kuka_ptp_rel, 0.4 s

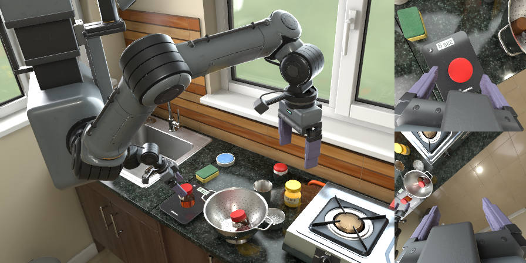R joints -22 144 25 92 -78 48 120, 473 -402 596, 0 0 -100, 0 -100 0, 94. L joints -30 23 -26 127 16 -64 10, 313 175 122, 47 -7 -88, -15 -99 0, 94. Torso joints 630. Camera 64 -1001 1092, 24 82 -51, 94 -34 -10

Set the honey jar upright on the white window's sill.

R: PTP_REL {A1 0.01, A2 -0.05, A3 0.04, A4 0.11, A5 0.02, A6 -0.03, A7 0.09}
L: PTP_REL {A1 -0.38, A2 0.42, A3 -0.47, A4 0.42, A5 1.23, A6 0.57, A7 -0.36}
